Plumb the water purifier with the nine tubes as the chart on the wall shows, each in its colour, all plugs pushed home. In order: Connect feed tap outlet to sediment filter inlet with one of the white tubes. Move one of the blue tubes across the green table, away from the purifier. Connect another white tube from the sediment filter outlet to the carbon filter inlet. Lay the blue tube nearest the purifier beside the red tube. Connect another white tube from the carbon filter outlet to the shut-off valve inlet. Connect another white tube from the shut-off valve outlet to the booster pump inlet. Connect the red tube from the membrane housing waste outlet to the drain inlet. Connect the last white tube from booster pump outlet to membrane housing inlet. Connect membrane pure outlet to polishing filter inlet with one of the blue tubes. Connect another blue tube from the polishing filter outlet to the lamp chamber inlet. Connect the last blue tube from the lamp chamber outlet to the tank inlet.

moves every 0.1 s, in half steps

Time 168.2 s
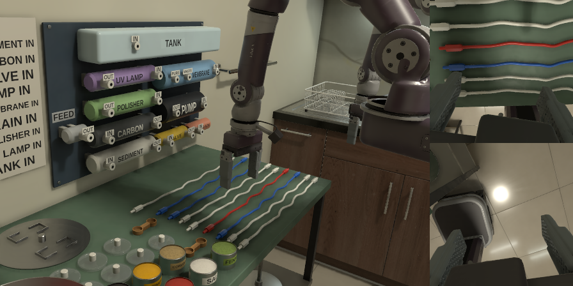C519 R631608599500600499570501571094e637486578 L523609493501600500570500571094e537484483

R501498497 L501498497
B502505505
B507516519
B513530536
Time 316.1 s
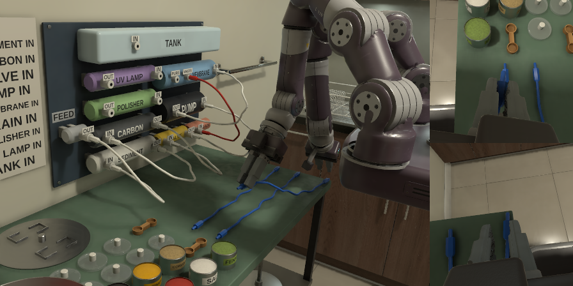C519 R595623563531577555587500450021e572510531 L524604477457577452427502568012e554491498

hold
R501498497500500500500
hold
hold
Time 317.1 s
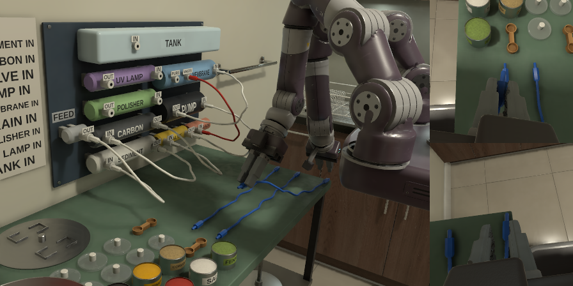C519 R596623563531578555587500450021e572510531 L524604477457577452427502568012e554491498

hold
R506512500500510500494
R511524503502518499500
R512530504502520499500
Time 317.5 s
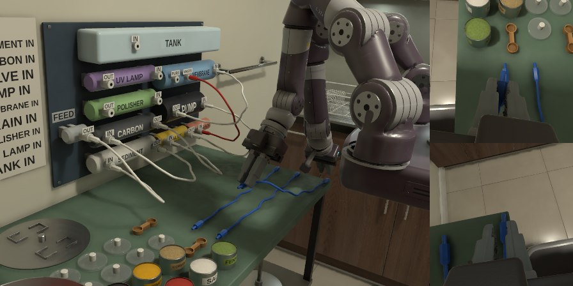C519 R597626564536577552582500443015e570513532 L524604477457577452427502568012e554491498

R509530503502520499500
R507532502
R504532499500504500500
R501526497
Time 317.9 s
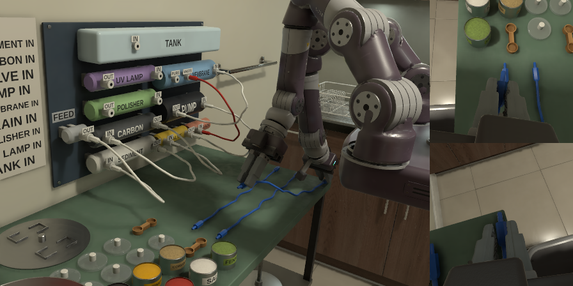C519 R598633564541576550578500437015e567520535 L524604477457577452427502568012e554491498

R501516497
R502508499
hold
R502504499498500501485
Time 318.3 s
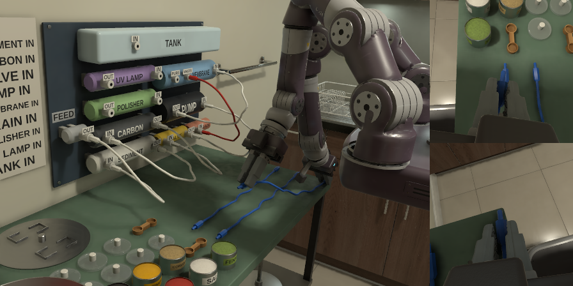C519 R597634564541576550578500437015e567522535 L524604477457577452427502568012e554491498

hold
hold
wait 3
R501460497498496501500 L477480514500514500500
R496416495500490500500 L454462528497528499500
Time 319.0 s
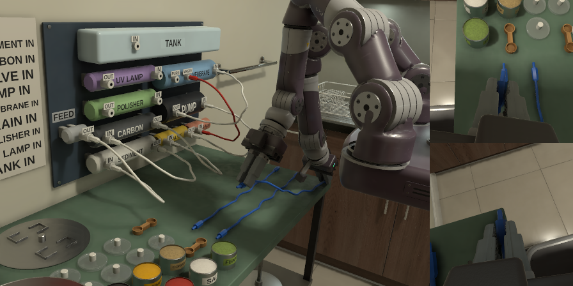C519 R597634564541577550578500437012e568519535 L524604478457577452427502569012e554490497

R494400494500480500500 L445454539497534499500
R489410497502472499500 L443454546496534499500
R470422506501466497500 L446458553496534499500
R447430513501464497500 L449462557498534501500
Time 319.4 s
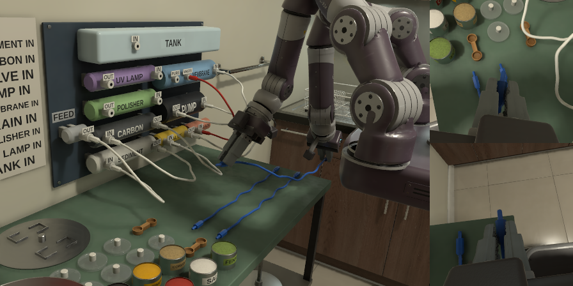C519 R594613563529577557589500454012e576500530 L510594488447577464449506586012e555484491

R428432519499462498500 L454468557498534501500
R416432521500462500500 L458470558496534501500
R413432522502462499500 L462470557496534501500
R413430524502462499500 L464468556498534501500
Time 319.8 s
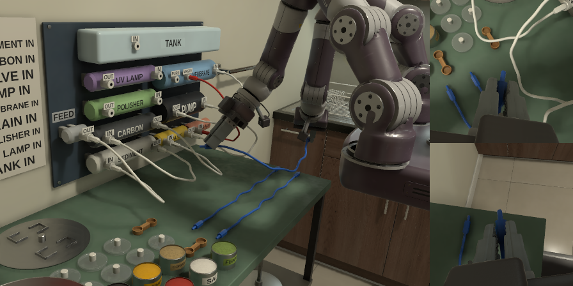C519 R577599568513577562598500480012e584487531 L500588501440576476472508596012e555482489

R413430522500462500500 L461468555497534499500
R413432522500462500500 L461470555496534499500
R415432524502462499500 L461470555496534501500
R415432524501462502500 L461470555497536503500
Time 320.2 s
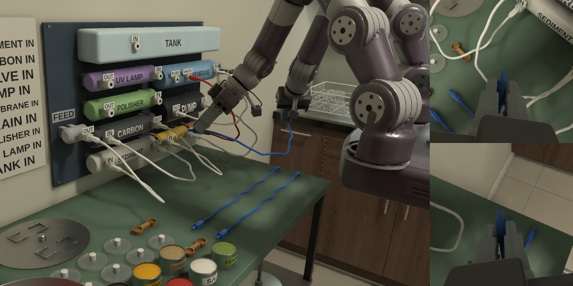C519 R558584573495577564600499508012e592479533 L492582513436576489496511599012e555481488

R414432522501462502500 L460468553498536501500
R416434521500462500500 L462468552498534501500
R414434520500462500500 L460466553497534503500
R412434520500462500500 L459466554497534503500
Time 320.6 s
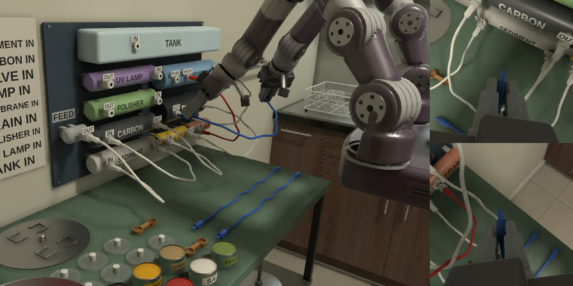C519 R540570578477577560593500536012e598475536 L483576524435576504521514597012e553481487

R414434520500462500500 L458468552497534503500
R416434519498462501500 L459468549497534503500
R418434519498460501500 L461466548497534503500
R425440516498462501500 L466468545499530503500
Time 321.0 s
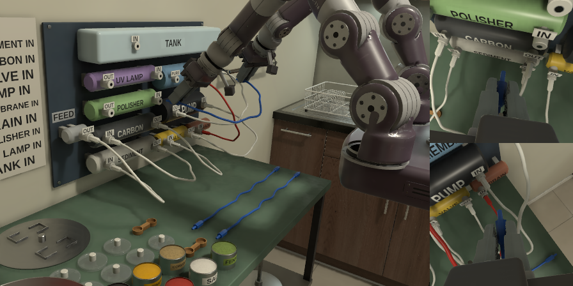C519 R521556583462577551580500561012e599473539 L474570535437576517544517588012e549483486

R453462509501476502500 L480480528501520502500
hold
L502496499
hold
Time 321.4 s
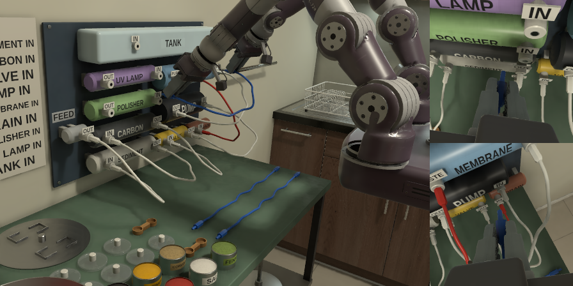C519 R514551584456576547573500569012e598474540 L471567539438575523552517584012e548483486

hold
R502500499
hold
L502500499
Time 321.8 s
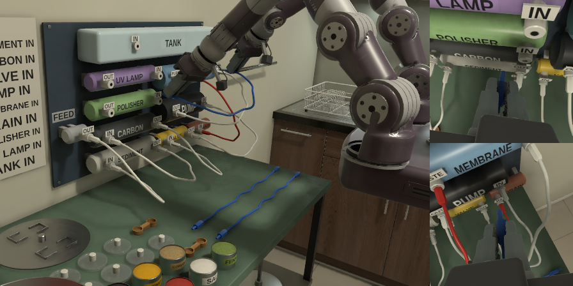C519 R515551584456576547573500569012e598474540 L471567539438575523552517584012e548483486

L503500497
L503500497
hold
hold
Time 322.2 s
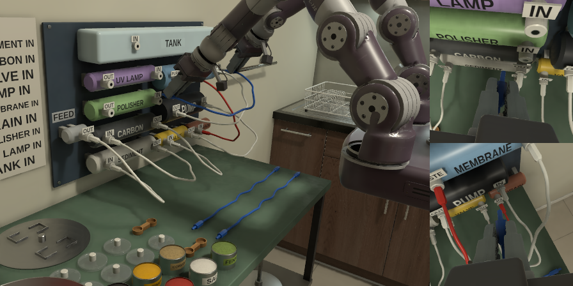C519 R515551584456576547573500568012e598474540 L471568539438575523552517584012e548484486

L501514516497500499500
L502528533
L500532538499500498500
L499526534499500498500
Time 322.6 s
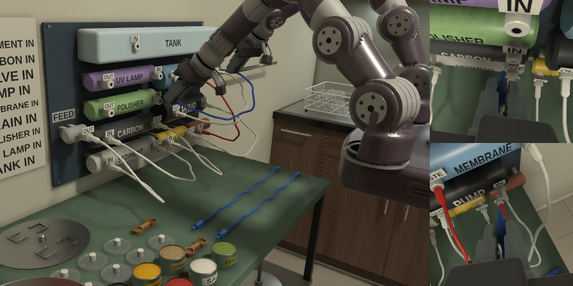C519 R515551584456576547573500568012e598474540 L471572545439576522552517584012e546488491

L495518525
L493508517
L489500512
L486498509
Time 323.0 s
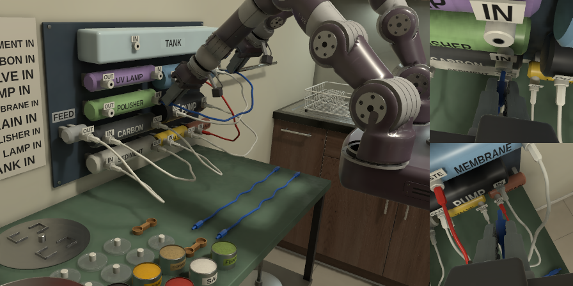C519 R515551584456576547573500568012e598474540 L468575550440577521552518584012e544492494

L484498509
L482498510
L484500509
hold
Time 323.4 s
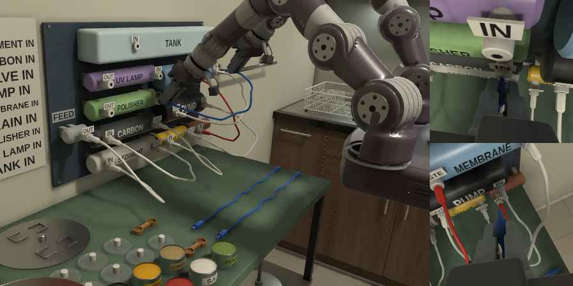C519 R515551584456576547573500568012e598474540 L467575551440577521552517584012e542495495

hold
L493500504
L491500505
L482498510499500498500
L475496514499498496500
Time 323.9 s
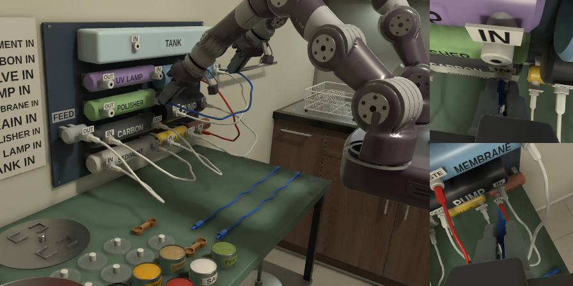C519 R515551584456576547573500568012e598474540 L466575551442579520552517584012e541496496

L477498514501496502500
L481498513505496509500
L480500511508502512500
L482500510508508510500
